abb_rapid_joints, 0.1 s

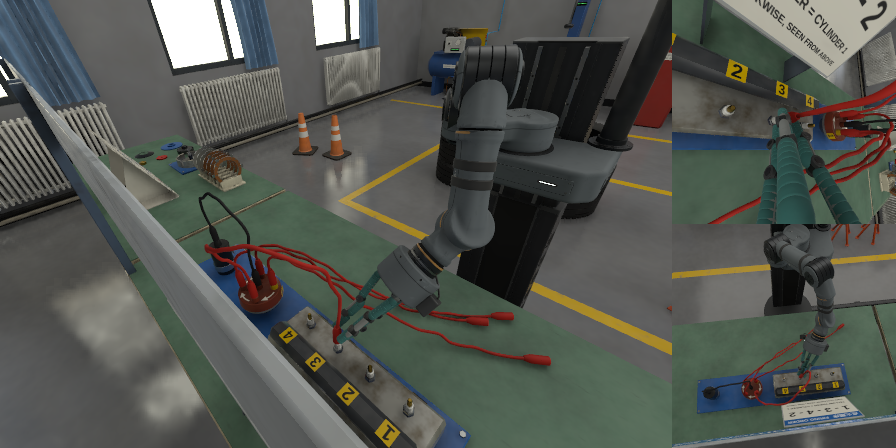R joints 42 -70 60 102 -116 47 50, 692 -45 106, 64 -38 -67, 60 -30 74, 20. Torso joints 802. Base. Camera 938 231 619, -55 -61 -57, -71 70 -7
MoveAbsJ [42.2,-70.0,60.0,101.8,-116.1,47.4,50.3], vmax, fine, tool0;
g_MoveTo 19.5;
Set_torso [802.3];
Set_base [0.0,0.0,0.0];

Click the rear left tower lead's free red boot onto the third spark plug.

MoveAbsJ [41.9,-68.9,62.8,99.8,-116.3,45.9,50.8], vmax, fine, tool0;
g_MoveTo 0.0;
Set_torso [801.4];
Set_base [0.0,-0.1,0.0];
